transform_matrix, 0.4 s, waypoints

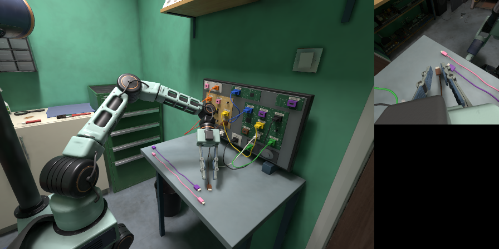R 441 -182 58, -50 -52 -69, -73 68 1, 29. Base. Camera -14 -516 488, 65 67 -37, 72 -69 2
matrix: -0.471 -0.729 -0.497 0.441 -0.506 0.685 -0.524 -0.182 0.723 0.005 -0.691 0.058; gripper: 0.029
base: 0.000 0.000 0.000

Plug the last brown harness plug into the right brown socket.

matrix: -0.480 -0.725 -0.494 0.440 -0.502 0.689 -0.523 -0.186 0.719 -0.003 -0.695 0.024
